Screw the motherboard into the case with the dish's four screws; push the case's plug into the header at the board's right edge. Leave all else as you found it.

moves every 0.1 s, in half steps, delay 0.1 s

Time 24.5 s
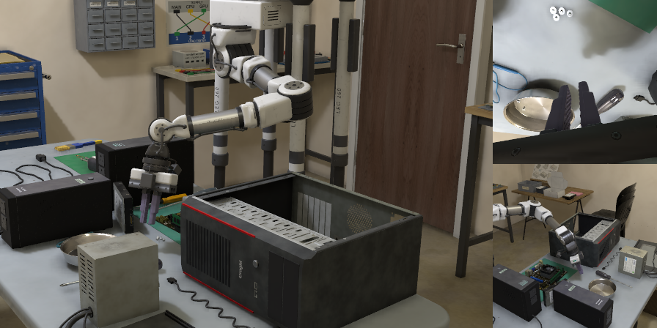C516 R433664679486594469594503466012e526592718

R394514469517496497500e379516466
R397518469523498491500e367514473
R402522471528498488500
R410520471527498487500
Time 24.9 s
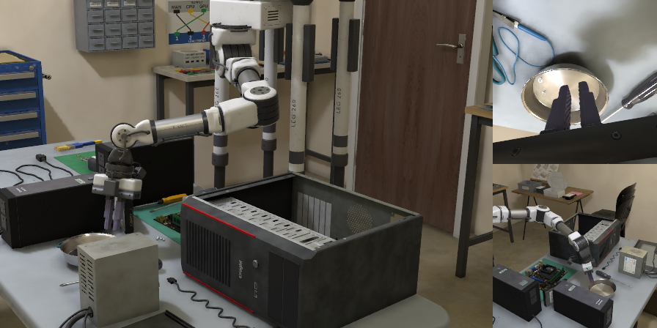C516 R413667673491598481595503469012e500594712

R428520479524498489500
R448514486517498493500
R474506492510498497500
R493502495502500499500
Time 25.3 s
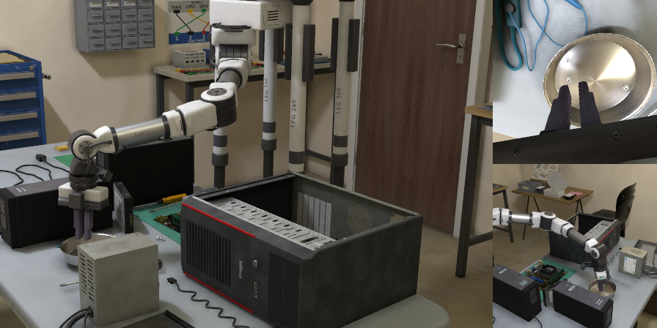C516 R400671669498600496596500470012e479595713

R502500499
hold
hold
R499514498
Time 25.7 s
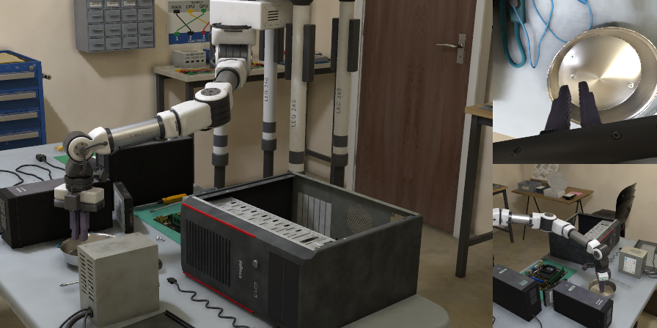C516 R400671669499600496595500470012e479595713

R498526497500502500500
R496534498
R499528498500502500500
R500516500
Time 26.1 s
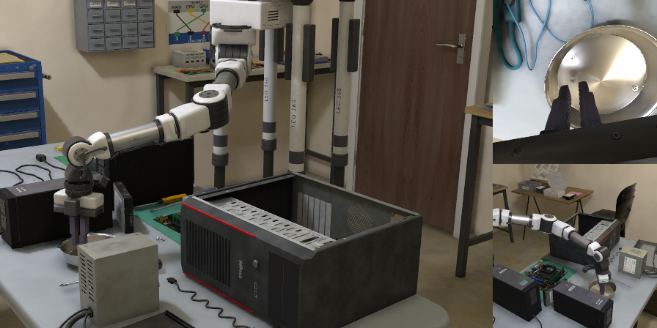C516 R399676668499600496595500469012e477597714

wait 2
R500500500
hold
R500500500500500500497
hold
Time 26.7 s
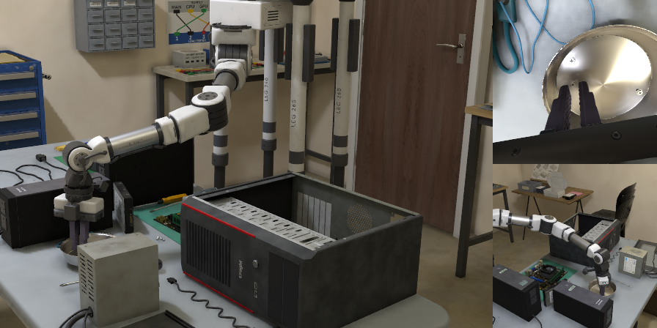C516 R399677668499600496595500469012e477597714

hold
hold
R500500500500500500497
hold
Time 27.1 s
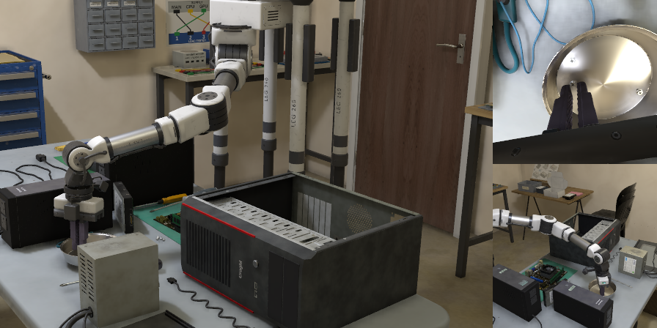C516 R399677668499600496595500469001e477597714

R500500500500500500497
hold
hold
hold
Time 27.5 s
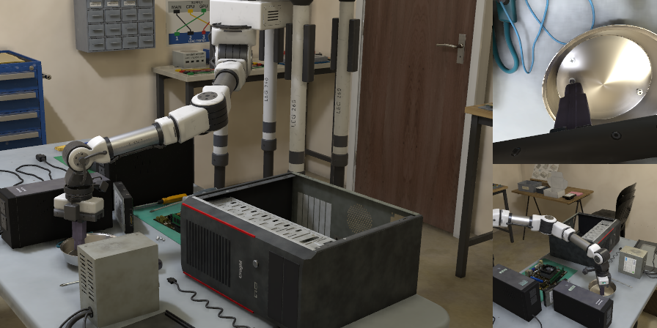C516 R399677668499600496595500469000e477597714

R501500497500496500513
R500498496500488500500
R501498495500472500500
R503500498500458500500
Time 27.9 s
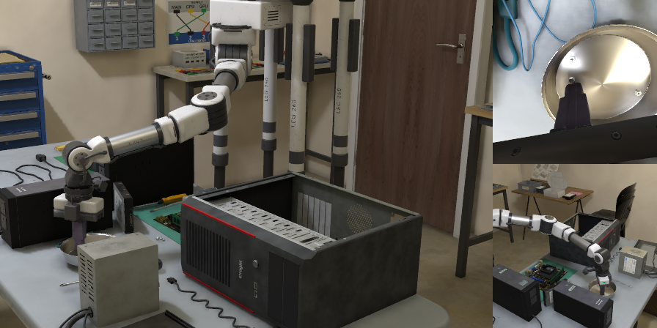C516 R399677668499600496597500474000e477597714

R506502499502448499500
R509502499503446501500
R506500499501452502500
R504500500500466500500
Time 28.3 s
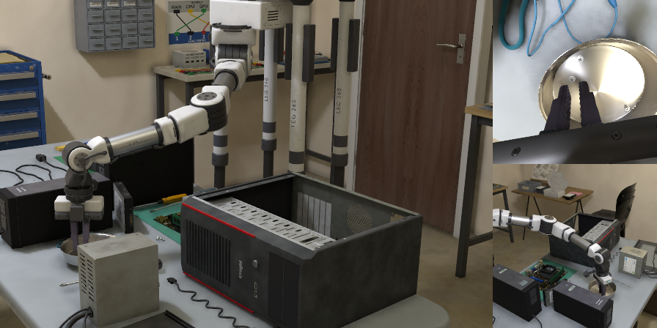C516 R401677668500600496599500512013e477598714

R502500499500482500500
hold
R500500500500498500500
hold
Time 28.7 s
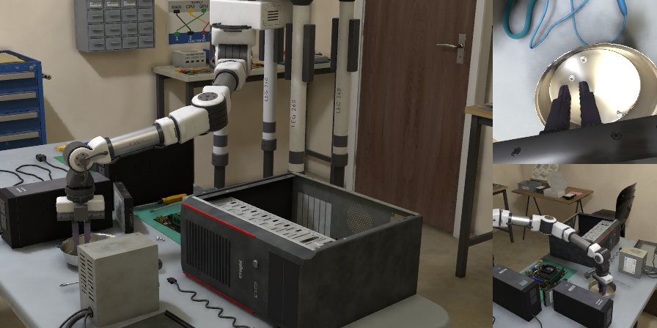C516 R401677667501600496598500520013e477598714

hold
R500502507
R497502515
hold
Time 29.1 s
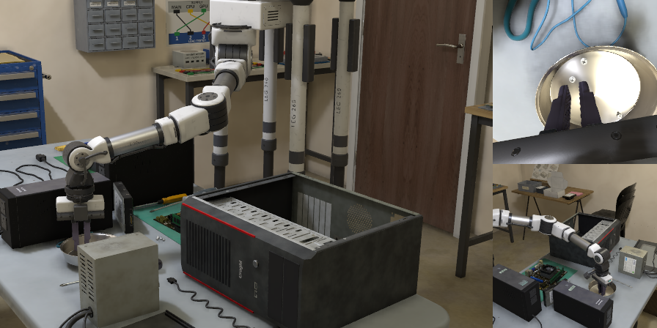C516 R401677669501600496598500521013e478598714

R499500505
hold
hold
R500502500
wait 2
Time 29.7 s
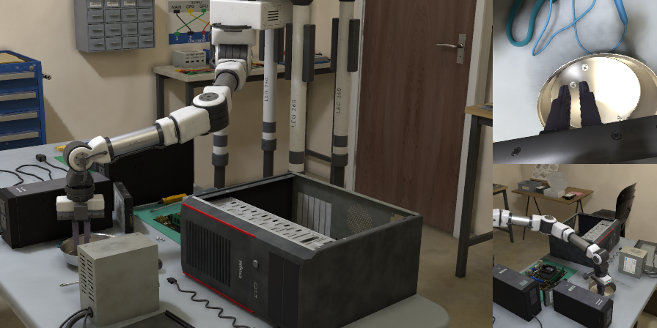C516 R400677670501600496598500521013e478598714

hold
R500500500500500500497
R500500500500500500496
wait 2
R500500500500500500497
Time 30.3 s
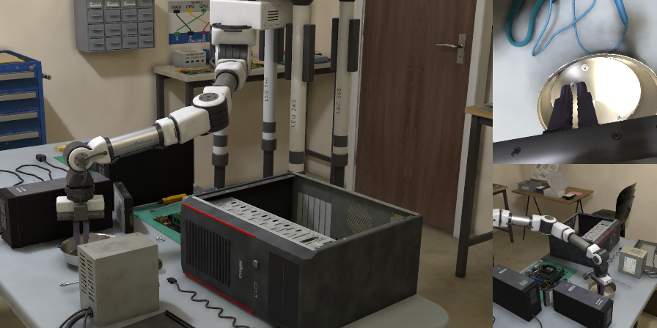C516 R400677670501600496598500521008e478598714

hold
hold
hold
R506476503498500501500
R521456509497500502500e545486490
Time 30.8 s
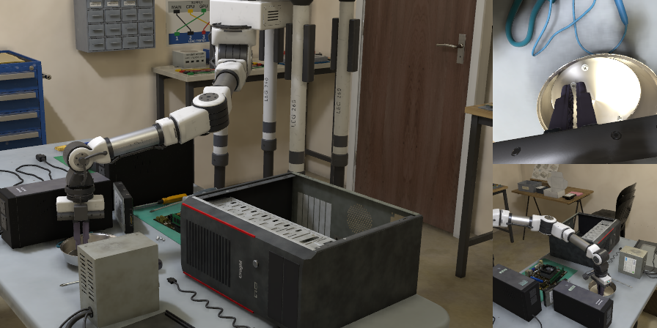C516 R400677670501600496598500521007e478598714

R551452521489502504500e592486488
R580470535482502506500e631494496
R597480543479502508500
R600484546480504509500
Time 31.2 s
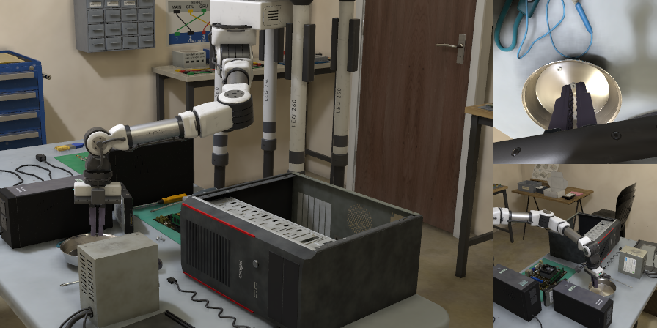C516 R411669674497599487598506519007e494596713

R602486545482504508500
R605488541482504506500
R607490537486502504500
R610492534488502500500e613490548
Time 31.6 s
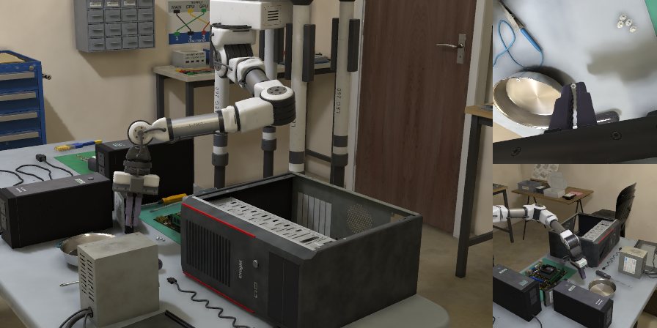C516 R431666683490596474598514515007e522594717

R610496531492504498500e604490553
R610498527495504496500e597486557
R612500523498502492500
R613500520501502490500
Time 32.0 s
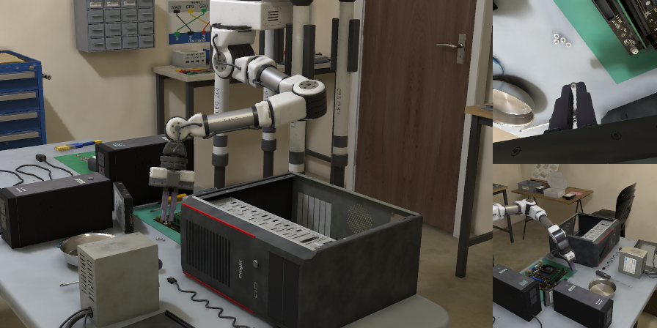C516 R453664689490595469598514512007e543592728

R612502523504502491500
R610504527507502492500
R606508536508502491500e567472568
R602512545511504491500e562474571
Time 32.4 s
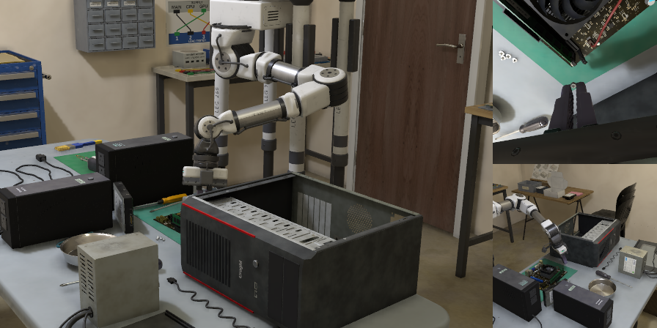C516 R478665695496596472599507511007e562584743

R597516557517504493500e555476572
R593518564520502495500e547474570
R580520571523502496500e540480565
R569524571524502498500
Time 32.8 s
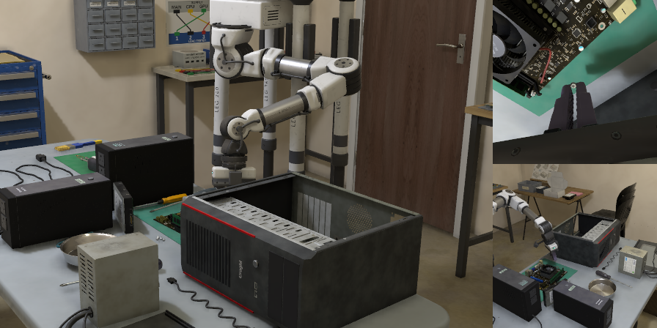C516 R494668705499598482600503510007e570580754

R549520562521502497500
R535514545515500498500
R517508525509500499500
hold
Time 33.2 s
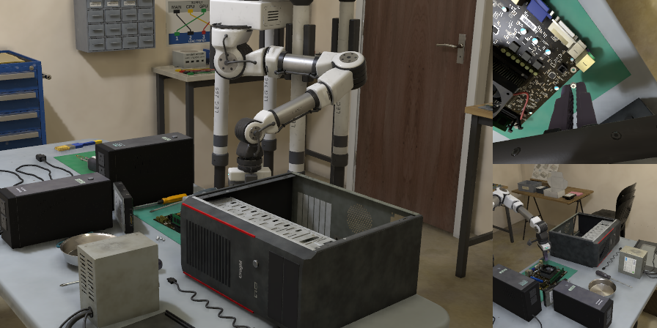C516 R504671716500600495600500509007e575577764

hold
R500500500
hold
R499508498
R497524495
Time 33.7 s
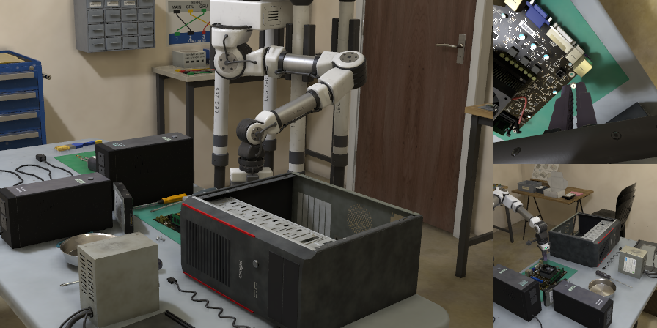C516 R504672717500600496600500509007e575577764

R495534496
R498532497
R499522498
R499516498
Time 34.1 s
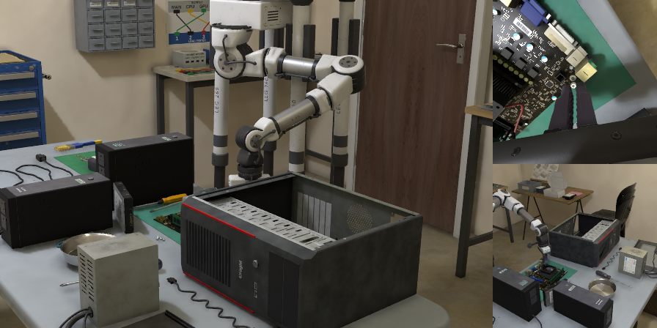C516 R503677716500600496600500509007e574580762

R500510500
hold
hold
R501500502
R499498503
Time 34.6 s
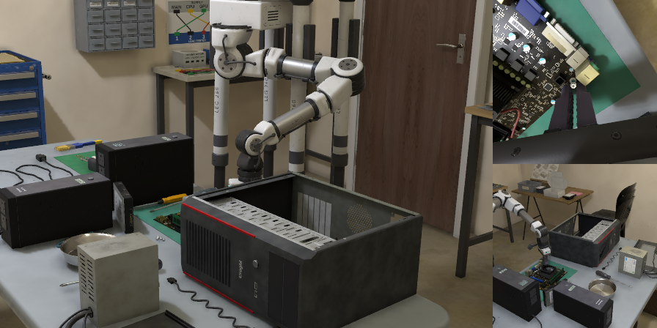C516 R503679716500600496600500509007e574582762

R500498504
hold
R501502502
R500506500
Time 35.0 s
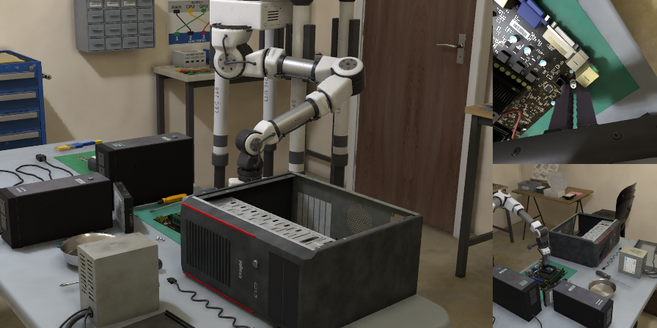C516 R503679717500600496600500509007e574581762

hold
hold
hold
R500500500500500500506
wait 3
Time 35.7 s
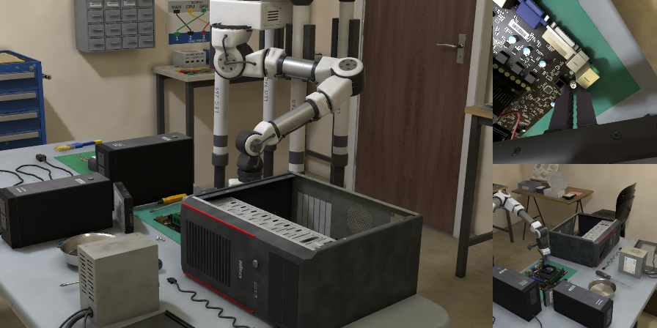C516 R503679717500600496600500509009e574582762

hold
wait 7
R499482498e502494503
R497462490e500484500
R484446472493500500500e498480492
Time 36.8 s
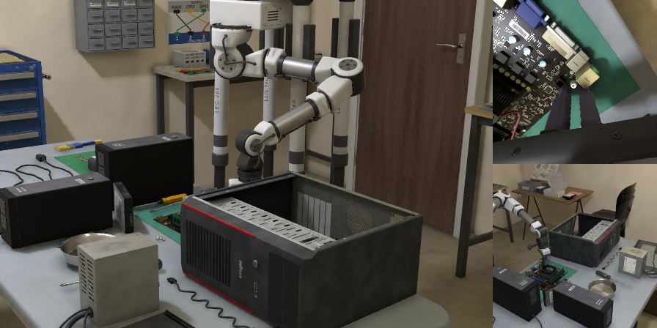C516 R503677716500600496600500509013e574580762

R468446452484500500500
R450454430475500501500
R438464416473500502500
R423476419474502503500e461516437
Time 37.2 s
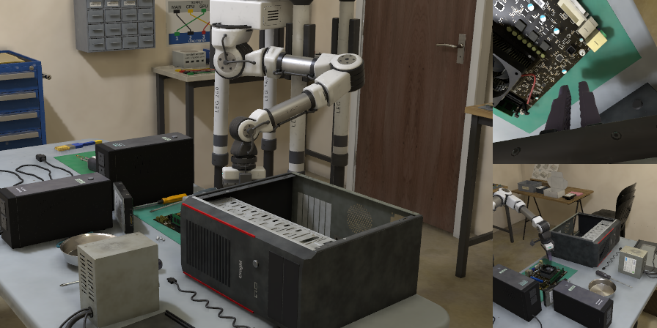C516 R496667706500599484600501509013e570578755

R411482429477502504500e454524432
R400488447484502505500e445530428
R392492461490502506500e434530425
R386496471495502507500e431530429
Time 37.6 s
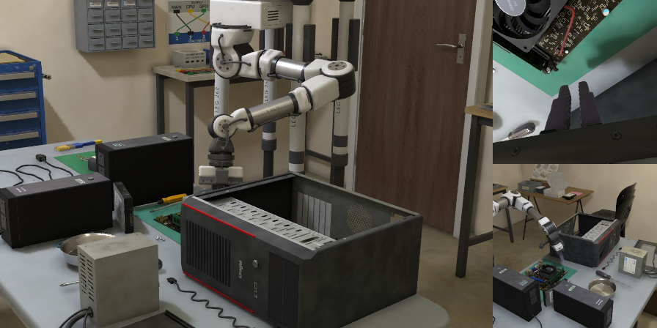C516 R478664693497596471600505507013e560584741

R385498476498502508500e427530434
R386500478498502508500
R386500478498502508500
R386500478498502508500
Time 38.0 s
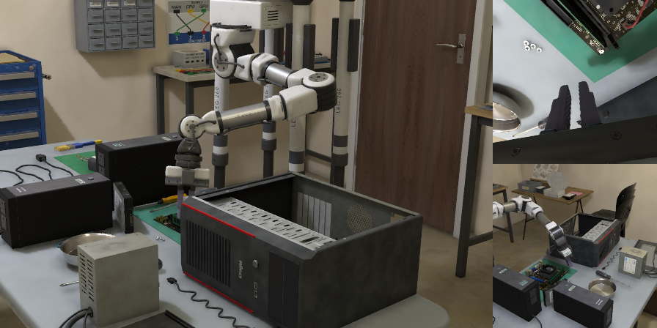C516 R458664688493595470599509506013e548588731

R383498477499502510500
R383500477500504507500e411524457
R385500476501504506500
R388508474509502499500
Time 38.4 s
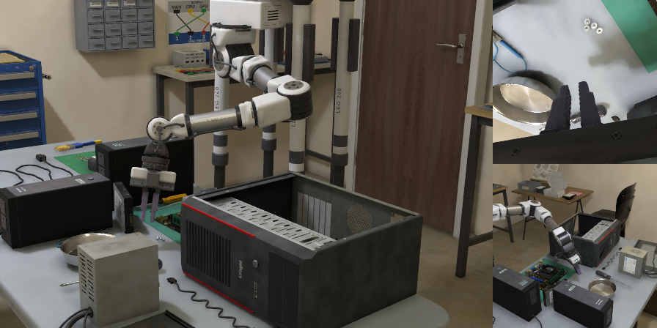C516 R432664684487594469599515504013e526593718

R392514472518500494500
R400520470525500488500
R414524471529500486500
R433522476529502486500
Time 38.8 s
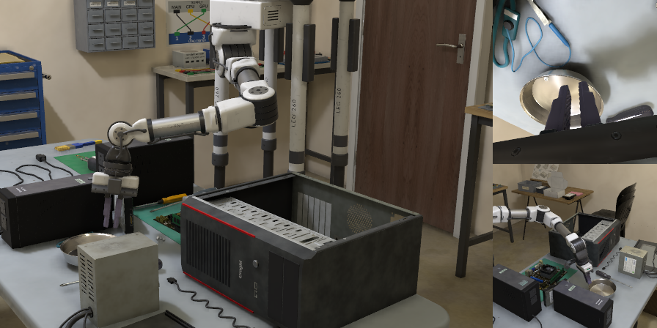C516 R412667678493598482600508505013e499593712

R453520483524500489500
R475510489514500492500
hold
hold
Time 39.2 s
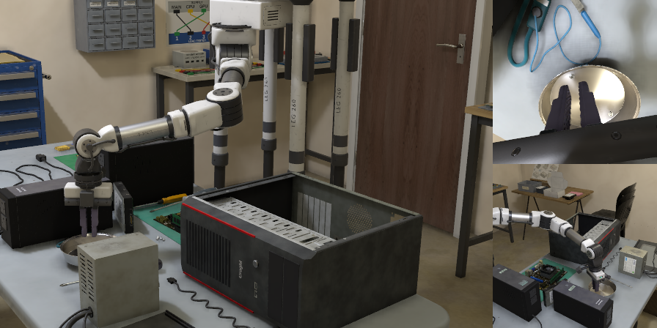C516 R404671675501600497600500506013e485594713

hold
hold
R498514501
R498528501
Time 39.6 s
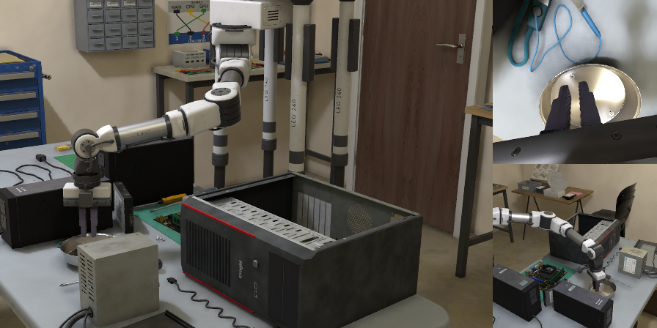C516 R404671675500600496600500505013e486595713

R498534501
R499528498
R498516501
hold
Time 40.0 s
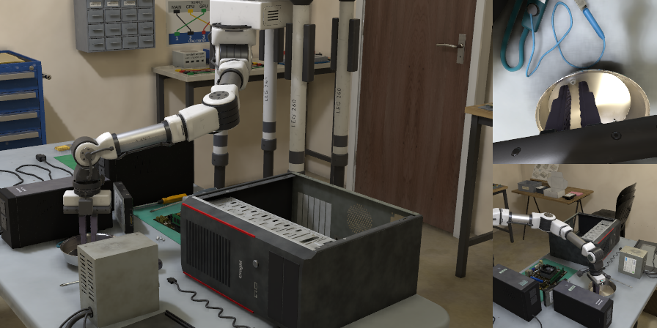C516 R403677675501600496600500505013e484597713

hold
hold
R500500500500500500497
hold
hold
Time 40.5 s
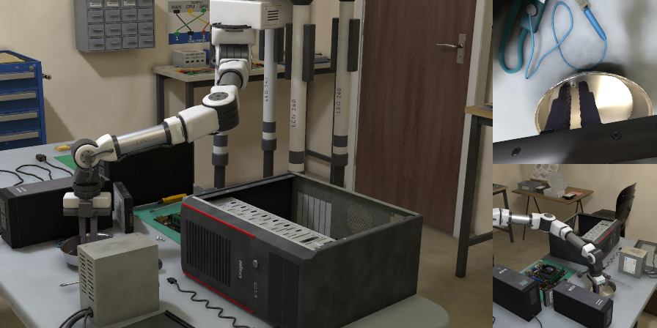C516 R403677675500600496600500505013e484597713

hold
R500500500500500500497
hold
hold
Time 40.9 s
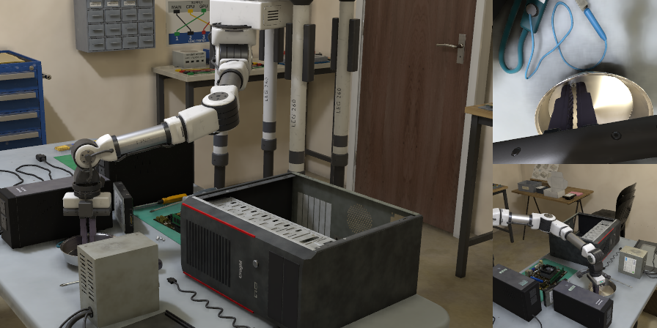C516 R403677675500600496600500505007e484597713

hold
R504474502498500501500
R509446508495502503500e533480493
R524424525488508507500e571470491
R537420544481512511500e598466494
R547418554477514513500e611464501
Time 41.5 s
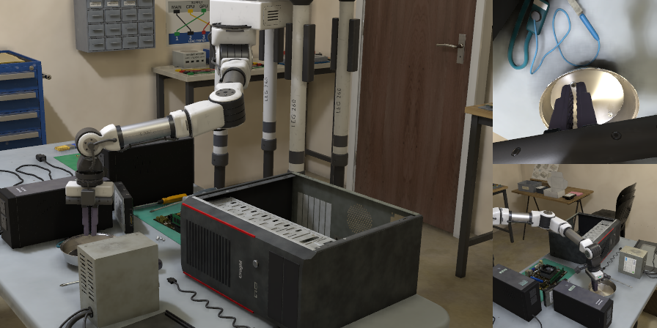C516 R406666678497599490600504502007e497592712

R550418559476516514500
R555424563476520511500
R561436569479522508500
R571458575486528499500
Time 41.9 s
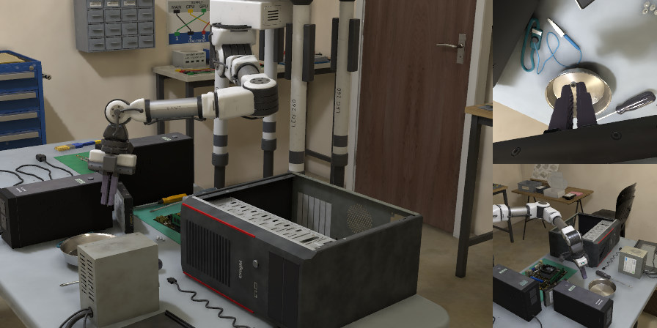C516 R416650690485596475599512489007e517584714

R576482579493532492500
R577512581501532486500e565486525
R571538579509528483500e550502522
R561566573518520483500e535520517
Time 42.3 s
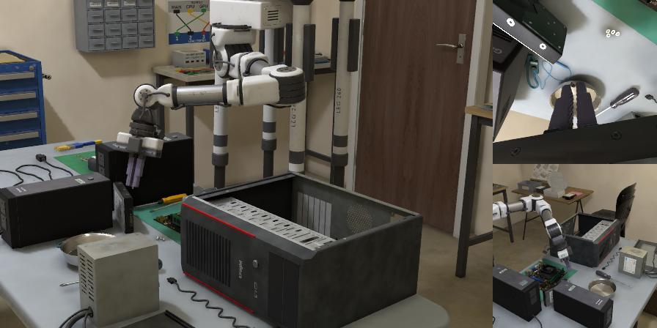C516 R431648706484595474595507469007e531581719

R551582565521512484500e520528511
R544588560523506484500e507536508
R540582553522506485500
R532568544516504488500
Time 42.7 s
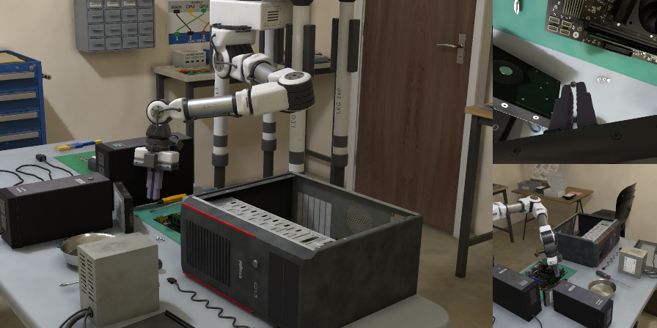C516 R441663719493599489592502461007e534587721

R523550533511504491500
R513526518507502496500
hold
hold
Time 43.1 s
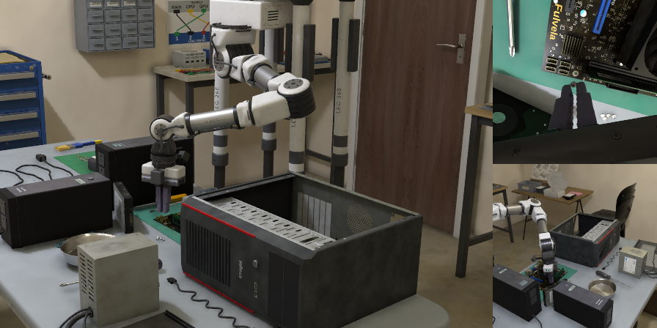C516 R445672724498600496591500459007e534590722

hold
hold
R499516494
R501530490
R499534491
